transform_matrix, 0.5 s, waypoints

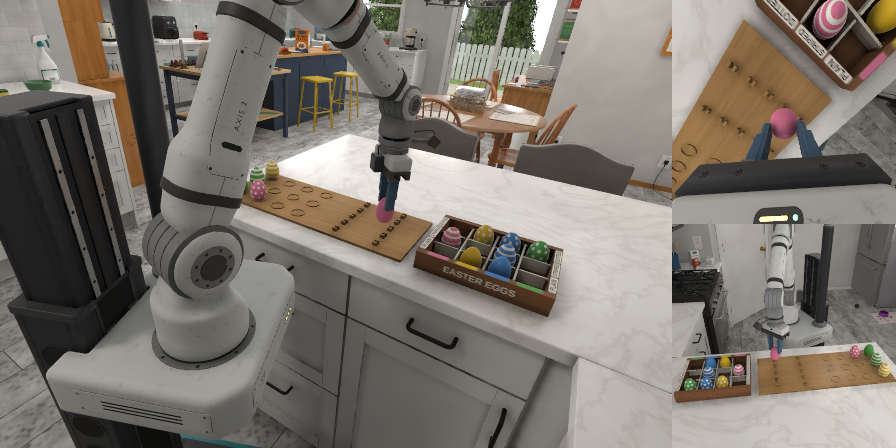R 337 369 105, 0 0 -100, 37 -93 0, 35. Base. Camera 322 -434 475, -11 87 -48, 99 15 6
matrix: 0.928 0.372 -0.003 0.337 0.372 -0.928 -0.002 0.369 -0.003 0.001 -1.000 0.105; gripper: 0.035
base: 0.000 0.000 0.000

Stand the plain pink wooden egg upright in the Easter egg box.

matrix: 0.928 0.372 -0.002 0.442 0.372 -0.928 -0.001 0.311 -0.002 0.000 -1.000 0.105; gripper: 0.034
